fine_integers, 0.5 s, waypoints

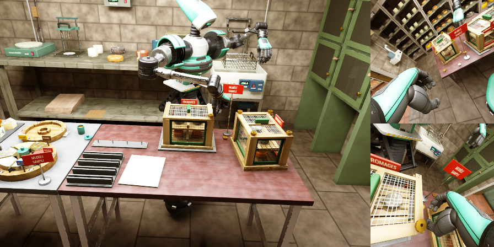R 426 -236 209, 0 0 -100, -25 97 0, 27, tips 15 30 123, 24 72 126, 7 72 125, -10 40 66, -22 40 59. L 323 308 383, 0 0 -100, -79 61 0, 32, tips 15 -24 124, 21 -70 125, 4 -70 125, -13 -71 122, -28 -73 109. Base. Camera 1137 -1185 766, -62 63 -47, 70 71 3
42622,-23596,20932,3878,-31152,27,2694,1461,2999,12262,2366,7206,12589,661,7181,12482,-969,4042,6596,-2157,3951,5949,32343,30768,38334,13902,-28129,-37,3163,1494,-2355,12435,2129,-7023,12515,428,-7012,12550,-1260,-7071,12182,-2757,-7265,10924,0,0,0

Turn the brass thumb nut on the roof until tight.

40149,-25420,20758,3895,-31160,18,3921,1498,1749,12513,2363,7201,12591,655,7150,12475,-970,4042,6543,-2174,3967,5900,32329,30650,38373,13904,-28131,-50,3159,1482,-2367,12434,2127,-7095,12502,431,-7018,12547,-1255,-7046,12175,-2775,-7198,10916,12,-17,-5
